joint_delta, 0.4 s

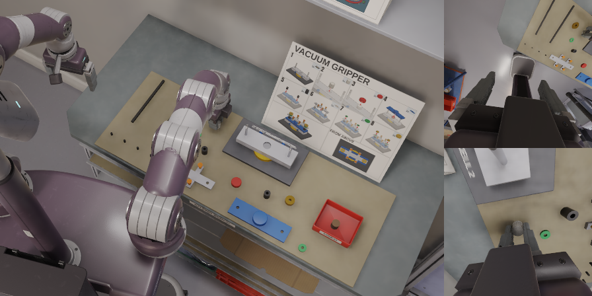R joints 1 78 17 48 -1 37 104, 566 -203 34, 0 -1 -100, -97 25 0, 24. L joints -8 -1 31 101 0 49 7, 396 143 370, 0 0 -100, 0 -100 0, 94. Torso joints 921. Base. Camera -349 -407 1627, 46 9 -88, 25 -97 3

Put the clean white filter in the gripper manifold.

R500467510525499498500495 L500499500501500499500500 B500500500
